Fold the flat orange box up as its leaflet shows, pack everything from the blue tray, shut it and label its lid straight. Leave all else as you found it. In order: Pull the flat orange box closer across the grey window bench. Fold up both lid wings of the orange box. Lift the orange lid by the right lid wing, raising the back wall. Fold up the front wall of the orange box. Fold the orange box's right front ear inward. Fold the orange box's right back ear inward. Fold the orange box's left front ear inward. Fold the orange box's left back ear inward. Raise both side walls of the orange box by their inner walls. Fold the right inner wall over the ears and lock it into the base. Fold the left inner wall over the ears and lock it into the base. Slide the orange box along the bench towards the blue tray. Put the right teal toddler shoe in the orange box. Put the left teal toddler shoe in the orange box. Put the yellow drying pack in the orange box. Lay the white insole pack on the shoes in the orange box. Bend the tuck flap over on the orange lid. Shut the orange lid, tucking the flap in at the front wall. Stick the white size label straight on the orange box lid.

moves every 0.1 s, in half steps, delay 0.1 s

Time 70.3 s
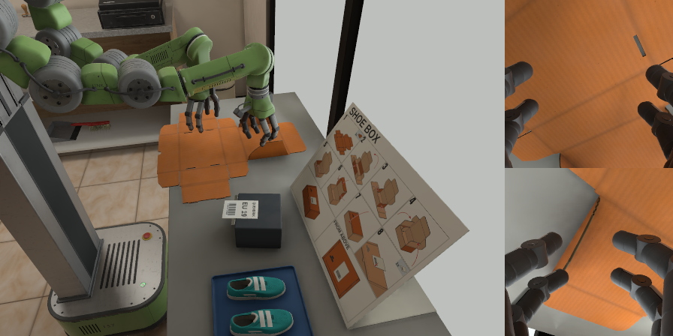C539 R506641468502600506433497574038t518472646i518526646m482526646r482474646e432582438 L459641493498600499536501593094t518555646i518445647m482445647r482555647e387599507

R502500496499530498500t500499501i500501501m500501501r500499501 L473506483500466500500
R502500496497530500500t500503500i500496500m500496500r500504500 L474506485500466497500
R502500499497528500500t500502500i500501501m500501501r500499501 L474506485500468497500
R500502497499530498500t500504499i500495499m500495499r500505499 L473508483500468500500
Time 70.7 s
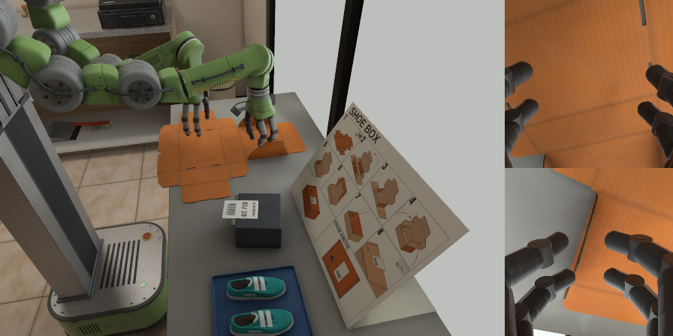C539 R507642467503600504451498587025t518478646i518519645m482519645r482481645e432583438 L453643490500600499511501599094t518555646i518445647m482445647r482555647e383603507

R502500496499530498500t500511497i500485495m500485495r500515495 L472512485500466500500
R502502496499530498500t500503501i500497501m500497501r500503501 L474518485500468500500
R503500497499530498500t500501502 L478538487500474500500e478518502
R500500497499528498500t500498501i500503502m500503502r500497502 L484554490500480500500
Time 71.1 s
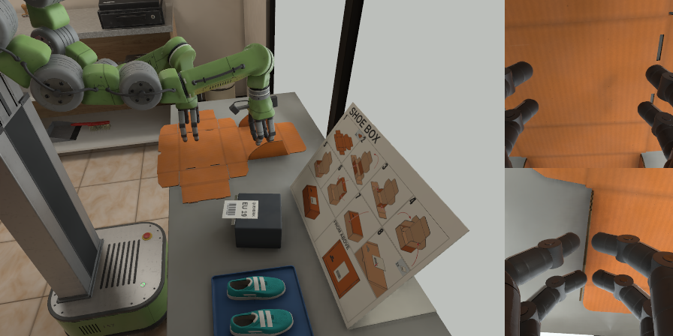C539 R508643466505600502471500596011t518485645i518512644m482512644r482489644e432583438 L448646486500600500488500599094t518555646i518445647m482445647r482555647e378607507

R502498499499518498500t500507498i500491497m500491497r500509497 L491540495
R499500498500506500500t500501500i500501500m500501500r500498500 L496514498
Rr500496501
R497498500i500506502m500506502
